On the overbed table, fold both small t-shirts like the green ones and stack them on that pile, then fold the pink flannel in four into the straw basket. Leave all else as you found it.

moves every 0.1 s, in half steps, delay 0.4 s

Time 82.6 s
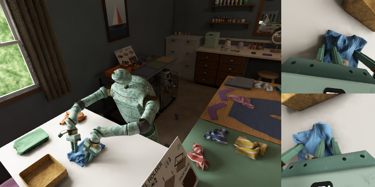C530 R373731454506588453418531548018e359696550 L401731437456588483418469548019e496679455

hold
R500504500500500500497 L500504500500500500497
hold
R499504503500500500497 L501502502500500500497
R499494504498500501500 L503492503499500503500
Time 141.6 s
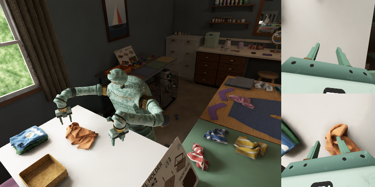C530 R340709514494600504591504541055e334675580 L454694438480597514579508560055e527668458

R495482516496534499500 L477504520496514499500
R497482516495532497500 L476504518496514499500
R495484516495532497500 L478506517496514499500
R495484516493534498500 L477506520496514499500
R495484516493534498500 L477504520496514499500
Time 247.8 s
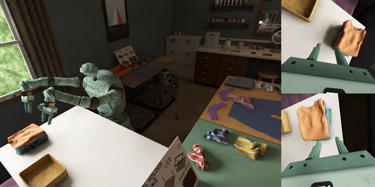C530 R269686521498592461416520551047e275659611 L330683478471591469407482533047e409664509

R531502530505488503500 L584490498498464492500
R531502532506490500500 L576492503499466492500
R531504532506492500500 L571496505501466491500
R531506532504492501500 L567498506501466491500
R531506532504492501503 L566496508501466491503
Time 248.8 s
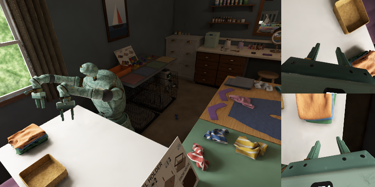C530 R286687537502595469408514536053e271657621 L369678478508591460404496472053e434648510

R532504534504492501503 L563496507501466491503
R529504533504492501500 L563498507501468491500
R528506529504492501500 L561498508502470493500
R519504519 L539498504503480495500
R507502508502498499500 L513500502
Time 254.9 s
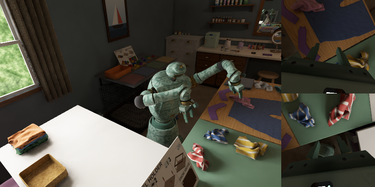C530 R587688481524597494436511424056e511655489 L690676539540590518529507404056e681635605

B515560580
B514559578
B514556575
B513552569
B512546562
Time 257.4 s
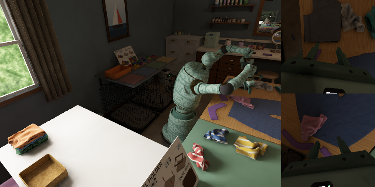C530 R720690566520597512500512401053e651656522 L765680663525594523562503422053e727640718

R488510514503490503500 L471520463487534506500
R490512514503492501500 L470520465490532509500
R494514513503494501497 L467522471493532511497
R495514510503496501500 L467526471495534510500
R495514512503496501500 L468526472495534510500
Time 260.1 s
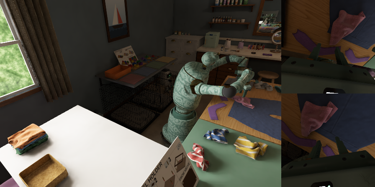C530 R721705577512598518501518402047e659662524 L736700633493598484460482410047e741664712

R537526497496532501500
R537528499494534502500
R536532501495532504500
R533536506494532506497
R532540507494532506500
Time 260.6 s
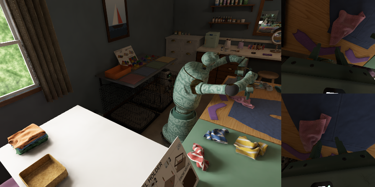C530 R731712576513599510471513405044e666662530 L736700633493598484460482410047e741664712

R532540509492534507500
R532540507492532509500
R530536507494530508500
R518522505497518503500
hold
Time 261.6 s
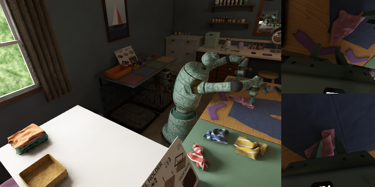C530 R746727578504600496429500429041e681664545 L736700633493598484460482410047e741664712

R492544507
R494540506500500500493
R497526505
R502510506500500500493
R504502507
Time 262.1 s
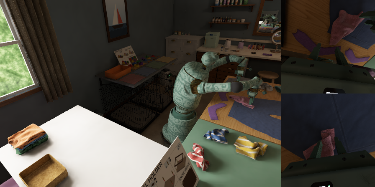C530 R745732579504600496429500429041e682667545 L736700633493598484460482410047e741664712

R504502507500500500493
R504502505
R504502505500500500493
R504502505
R504502505499500498494
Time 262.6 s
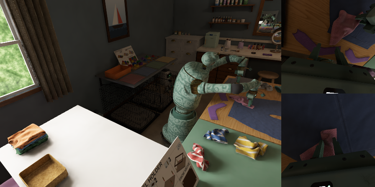C530 R745736580503600496429500429022e683669546 L736700633493598484460482410047e741664712

R504502505
R504502505500500500497
hold
R499498503500500500497
R497484503501498497500
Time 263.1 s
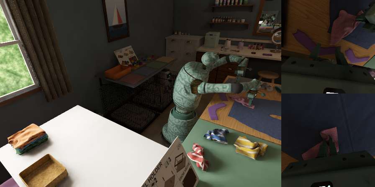C530 R747736581504600496429500429009e684669547 L736700633493598484460482410047e741664712

R497470503501496497500
R494462502501496496500
R494460502501496496500
R494460502501496497500
R497462503501496497500
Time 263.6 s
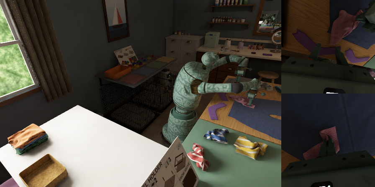C530 R747733582504600497430501429004e683668547 L736700633493598484460482410047e741664712

R497478503
hold
hold
R500502500
hold
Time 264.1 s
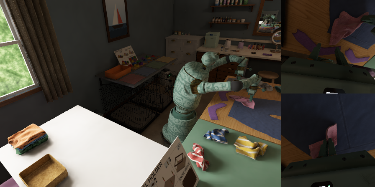C530 R746723583508600497433503426004e681662546 L736700633493598484460482410047e741664712

hold
R492474509500496494500 L502498514493510498500
R485448519499494490500 L507492529487518498500
R481434525496496489500 L508488539482520497500
R481436525496496489500 L508490537482522495500e490534556
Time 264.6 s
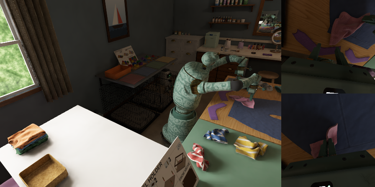C530 R746722583508600497433503426004e681662546 L736700633493598483459482411047e741664712

R481438525496496489500 L509492535482522495500
R482438523496496489500 L508492533482522497500
R483434520496494487500 L505490530482520495500
R485434518495494483500 L504494526479520494500
R488434514496496480500 L503496522479520494500
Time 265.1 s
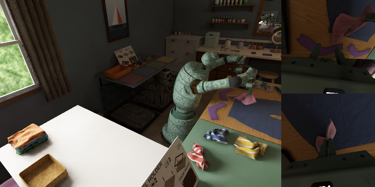C530 R742707589518598495436508423004e676652546 L738698641492595470444471423047e739672725

R488436514496496482500 L503496522479518494500
R488436514495496483500 L502496520479518494500
R488434514494496481500 L502496520479518494500
R488434516496494480500 L503496522479520494500
R486434515496494480500 L502496520479520494500
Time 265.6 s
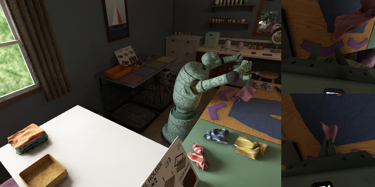C530 R738689593533594492441514420004e669641547 L740696648490589455429461441047e734679737

R487432511494496481500 L501498516480516492500
R485428507492496482500e482482504 L500500513479512488500
R485428505493496483500e490490501 L499502511479512488500
R487428504492496482500e492492501 L501502510479512488500
R487426504492494482500e487486504 L501502510479512486500
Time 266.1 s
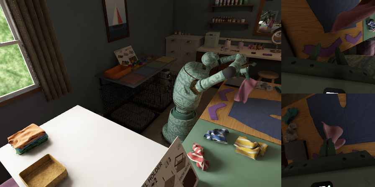C530 R735671597549587489447519417004e662633549 L741694654486579441418457462047e727684747

R485426507492494482500e487488506 L499502511479512486500
R483426507492496482500e492490507 L499502511479512488500
R485428505492496482500e496492508 L501502510479512488500
R485428505492494482500e496492508 L502500512479512486500
R487434504492496482500e493488511 L499500511479512488500
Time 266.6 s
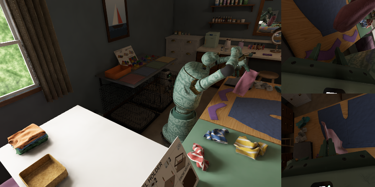C530 R732650598562577485454521414004e659630549 L741694656488568428410462479047e719687755

R490458503494498489500 L500502506487508492500
hold
hold
hold
hold
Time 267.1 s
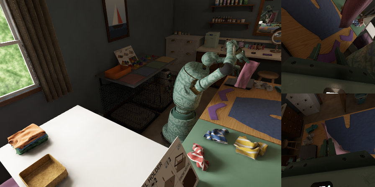C530 R728633599573566482460521411004e657627551 L742694659486556418405469495047e711686761

hold
L496502501
hold
R498500501499498498500
hold
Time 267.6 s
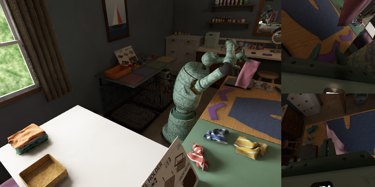C530 R728633599573566482460521411004e657627551 L742694659486556418405470495047e711686761

R500502500
hold
hold
hold
hold
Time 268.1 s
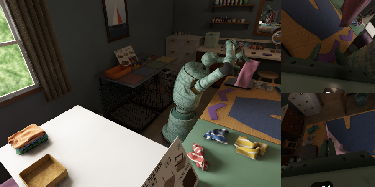C530 R728633599574565482460521411004e657628551 L742694659486556418405470495047e711686761

hold
hold
hold
hold
hold
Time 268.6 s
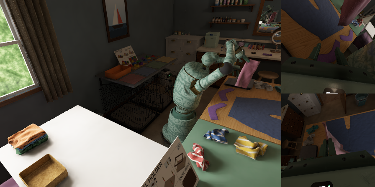C530 R729633599574565482460521411004e657628551 L742694659486556418405470495047e711686761

B499497496
B497491487
B495484476
L494500496500500500500 B492476464
B489468453
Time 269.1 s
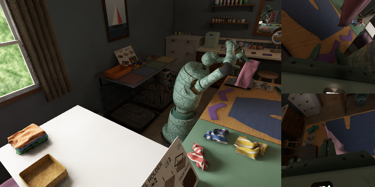C530 R728633599574565482460520411004e657628551 L741694659486556418405470495047e711686761

B487462444
B485457436
B483452429
B482449424
R494500500502502499500 B481448421
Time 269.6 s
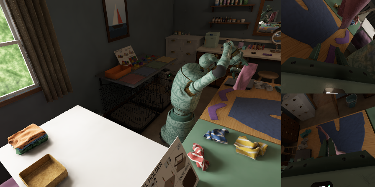C530 R709633572570565472448520417004e631628535 L730694629474556421405469509047e715686735

B480447420
B480447421
B481448424
B482451428
B484456434
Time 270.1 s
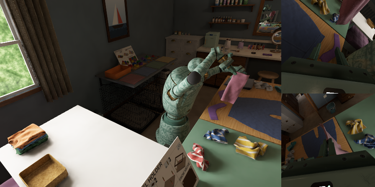C530 R654633525558565452425521437004e575628514 L692694573451556433413469538047e711686684

B486461441
B489467450
B491473460
B494481472
B497489484
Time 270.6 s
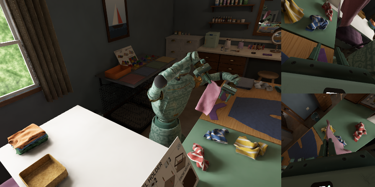C530 R606633503546565440413521456004e521628510 L654694541438556446423469556047e696686639

R505502503499502503500 B499496493
B501497492
B503495484
B505490473
B507487463
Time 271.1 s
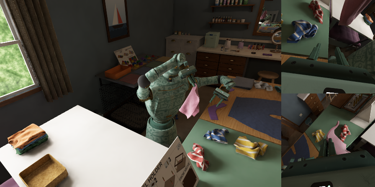C530 R585633497540565436409521465004e501628513 L637694530433556452429469563047e687686625

B509483454
B510481446
B511478438
B511476431
B512473427
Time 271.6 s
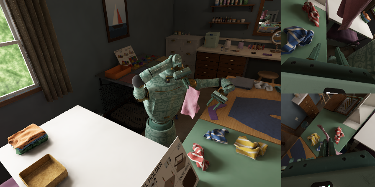C530 R568633488532565431405520475004e486627513 L622694516428556459436469571047e683686604

B513472423
B514471420
B514471418
B513471418
B513471419
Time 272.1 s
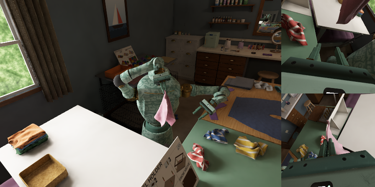C530 R523633476514565426402520500004e450627521 L582694489420556479456469585047e663686559

B513472422
B513473426
B512475431
B511477438
B509480444
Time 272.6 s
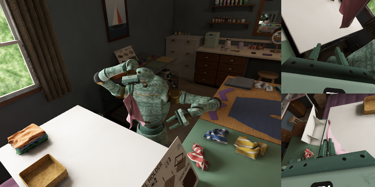C530 R468633477491565425406520529004e412627541 L529694471417556504483469594047e627686514

B508483452
B507487461
B506490471
B504493481
B501497491
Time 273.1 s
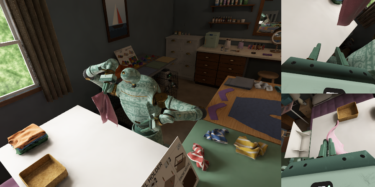C530 R428633488475565429415520549004e388627564 L486694469420556522505469595047e592686489

hold
hold
hold
L498502501
hold
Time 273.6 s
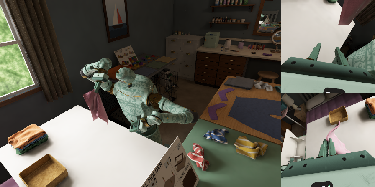C530 R418633493470565431418520554004e383627571 L475694470422556527511469595047e581686483

hold
hold
hold
hold
hold
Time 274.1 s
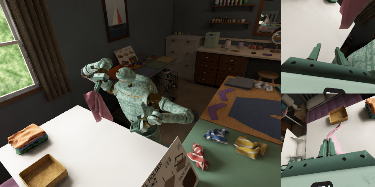C530 R419633493470565431418520554004e383627570 L475694470422556527511469595047e581686483

hold
hold
hold
hold
hold
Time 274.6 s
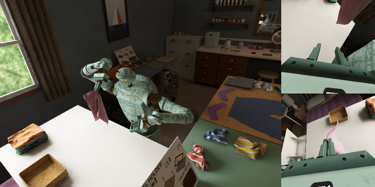C530 R419633492470565431418520554004e383627570 L475694470422556527511469595047e581686483

hold
hold
hold
hold
hold
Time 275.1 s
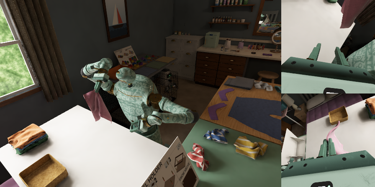C530 R419633493470565431418520554004e383627570 L475694470422556527511469595047e581686483

hold
hold
hold
hold
hold
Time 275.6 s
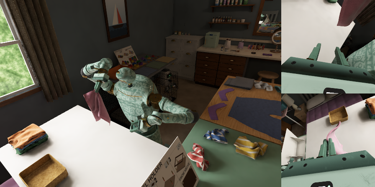C530 R419633493470565431418520554004e383627570 L475694470422556527511469595047e581686483

hold
hold
hold
hold
hold
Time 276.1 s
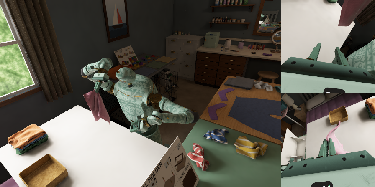C530 R419633493470565431418520554004e383627570 L475694470422556527511469595047e581686483

hold
hold
hold
hold
hold
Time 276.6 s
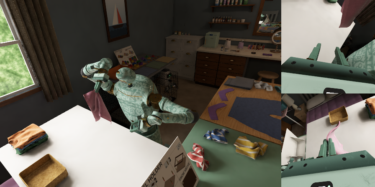C530 R419633493470565431418520554004e383627570 L475694470422556527511469595047e581686483

hold
hold
hold
hold
hold
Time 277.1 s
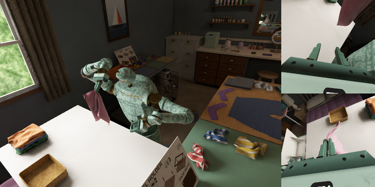C530 R419633493470565431418520554004e383627570 L475694470422556527511469595047e581686483

hold
hold
hold
B503500499
B508499497
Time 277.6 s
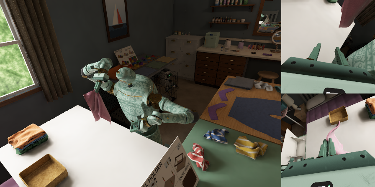C530 R419633493470565431418520554004e383627570 L475694470422556527511469595047e581686483

B513498496
B517498495
B519498494
B520498493
B519498494
